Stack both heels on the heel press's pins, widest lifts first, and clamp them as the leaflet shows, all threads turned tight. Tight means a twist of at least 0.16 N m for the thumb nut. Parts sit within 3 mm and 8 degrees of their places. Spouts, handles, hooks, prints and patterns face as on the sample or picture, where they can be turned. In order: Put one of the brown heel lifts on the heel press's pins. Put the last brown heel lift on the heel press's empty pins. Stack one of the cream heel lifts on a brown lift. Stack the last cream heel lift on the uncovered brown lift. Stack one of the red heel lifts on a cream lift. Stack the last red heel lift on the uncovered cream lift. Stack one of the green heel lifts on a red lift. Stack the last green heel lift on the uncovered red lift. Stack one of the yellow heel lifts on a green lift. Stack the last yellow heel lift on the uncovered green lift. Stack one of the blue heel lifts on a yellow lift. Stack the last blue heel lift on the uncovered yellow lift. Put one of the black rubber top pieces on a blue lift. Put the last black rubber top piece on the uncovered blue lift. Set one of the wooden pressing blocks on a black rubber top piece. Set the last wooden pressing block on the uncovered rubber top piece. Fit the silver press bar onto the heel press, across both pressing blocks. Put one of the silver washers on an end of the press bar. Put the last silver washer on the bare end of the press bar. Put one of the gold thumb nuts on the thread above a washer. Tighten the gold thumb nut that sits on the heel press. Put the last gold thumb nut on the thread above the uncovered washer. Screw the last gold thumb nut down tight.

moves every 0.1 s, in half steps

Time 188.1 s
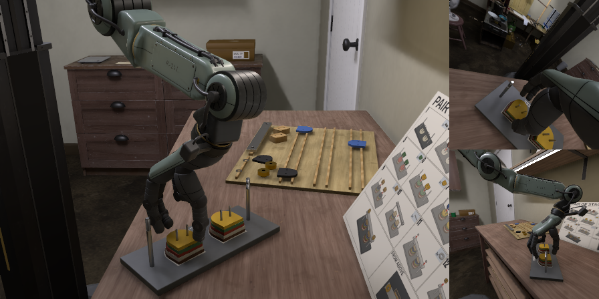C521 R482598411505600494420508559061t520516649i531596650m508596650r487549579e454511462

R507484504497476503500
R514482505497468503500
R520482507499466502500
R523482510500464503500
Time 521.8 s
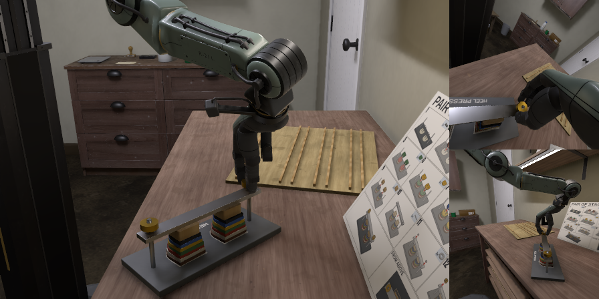C521 R513589437500600500488500599022t520535648i531575650m508576650r486548577e463506463

R500500500500508500500t501510497r500500496
R500500500500530500500t501510498i499493498m500494498r500500497
R500500500500552500500r500500497
R500500500501570498500r500501497
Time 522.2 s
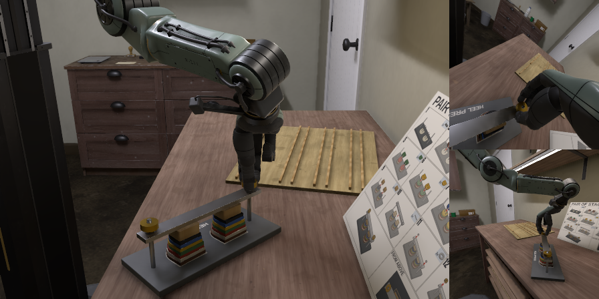C521 R513589437499600500517500599021t520535648i531574650m508576649r486549573e457511465

R498500499500580497500r500501497
R498500499498586499500
R500500500500588500500r500501497
R500500500500586500500
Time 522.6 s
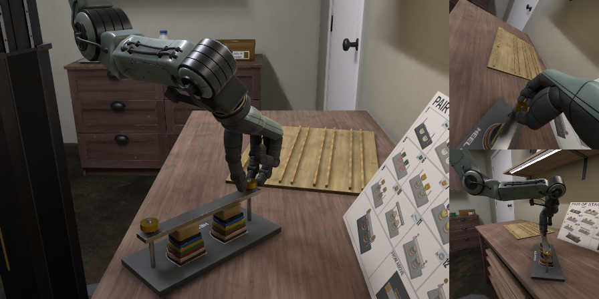C521 R513589437499600500574500567021t519535649i531574650m508576649r486550570e442524476

R500500500498586499500
R500500500498582499500t502511497r500501498
R500500500500576497500
R500500500498572499500
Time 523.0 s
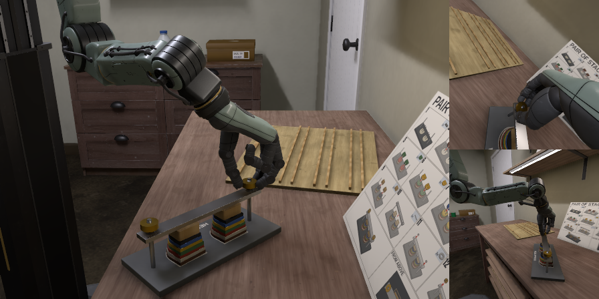C521 R513589437500600500599500512021t519535648i531574650m508576649r486551567e429532491

R500500500498566499500
R500500500500560500500
R500498500500560500500
R500500500498558499500
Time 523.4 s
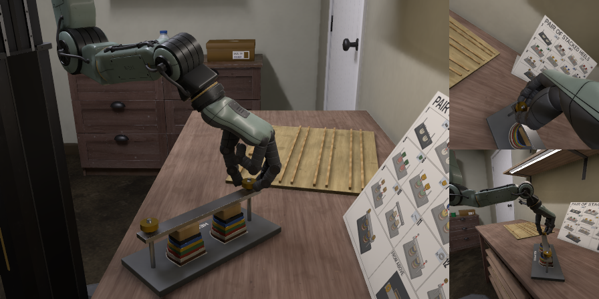C521 R513589437500600501595501470021t520535648i531574650m508575649r486551567e422535502

R500498500498554499500
R500498500500552500500
R500500500500552500500
R500498500500552500500
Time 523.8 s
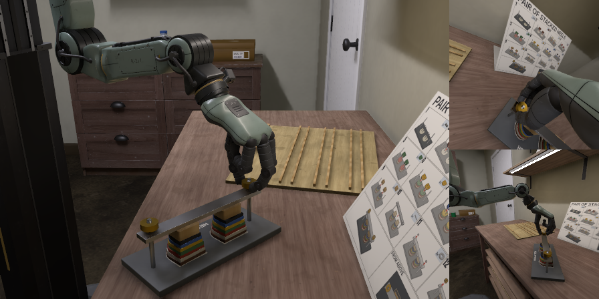C521 R513589437500600500572500430021t520535648i531574650m508575649r486551567e420536506

R500498500500554500500
R500500500500554500500
R500498500499554502500
R500498500499558502500
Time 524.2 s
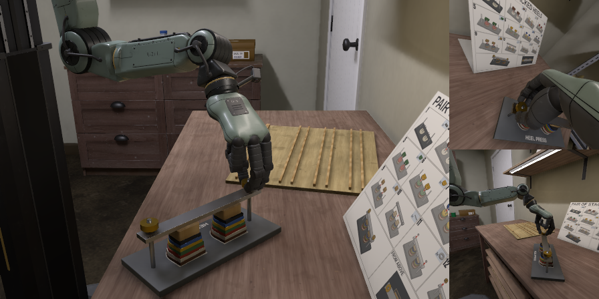C521 R513589437500600500537500407021t520535648i531574650m508575649r486551567e422536506

R500500500500562500500
R500498500500564500500
R501498498502570501500
R501500498502574501500
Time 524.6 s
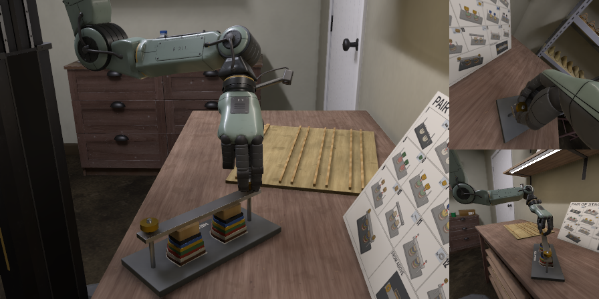C521 R513589437500600500486500401020t518535648i531573650m508575649r486551567e433534503

R500500500500580500500t504510498i499495499m500496499r500501500
R500498500502584501500t505511498m500495499
R497500500502584501500t506510498
R497500500502582501500t506511497m499494497
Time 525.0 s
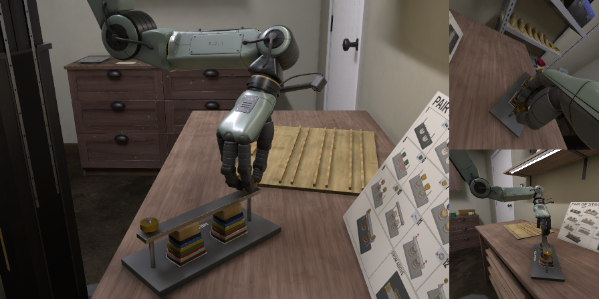C521 R513589436501600499430500429021t519535649i531573650m509576650r486552567e450527497

R496500502502578501500i498495498
R499498502502564501500
R499498502502544501500t502511498
R499498502502524501500
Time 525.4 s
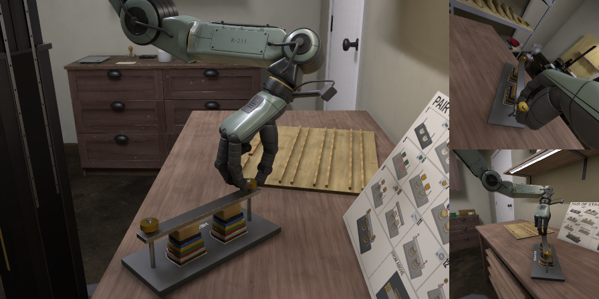C521 R513589436500600500407499464020t519535648i531573650m508575649r486552567e463518489

R499498502
hold
hold
R499500502501496498500t503506499i499497499m500497499
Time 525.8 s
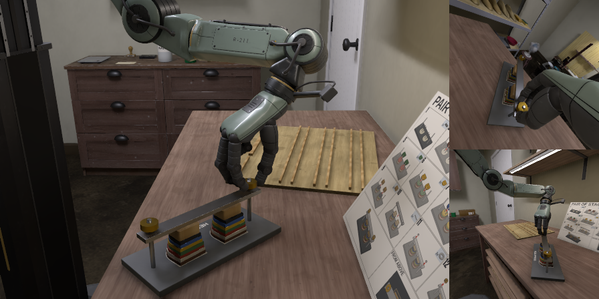C521 R513589436500600500406500465020t518535649i531573650m508575649r486552567e465517488

R499500502501488498500t500501500i500499500m500499500
R499500502498472499500t500499500i500501500m500501500
R499500502498452499500
R499500502500434500500t500499500i500501500m500502500
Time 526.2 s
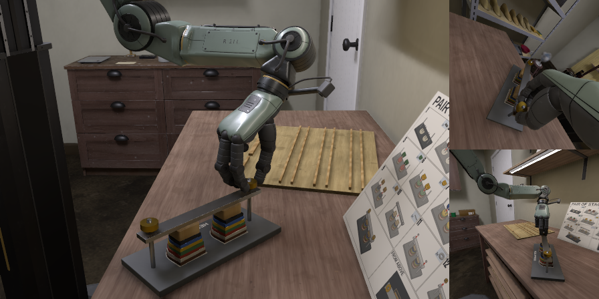C521 R513589437500600500419500441023t519533649i531575650m507577649r486552567e459522492

R500500500500422500500t500499500i500501500
R500500500498416499500t499496500i500504500m500505500
R500500500498416499500t500493499i499510499m500507500r500498505
R500500500498418499500t500495499r500496508
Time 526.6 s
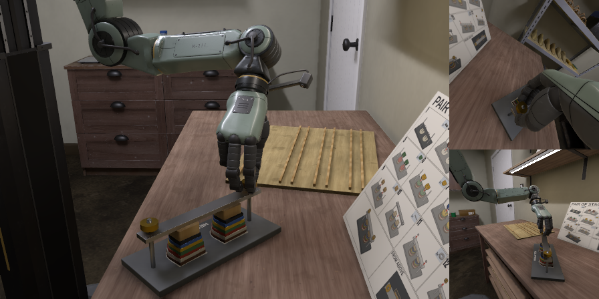C521 R513589437499600501469501405035t519528648i531582650m507583649r486551570e442531500

R500498500498420499500t501498500i500505500m501503500r500497509
R500498500498424499500r500499507
R500498500497432497500
R500500500498436496500t500501500r500500503
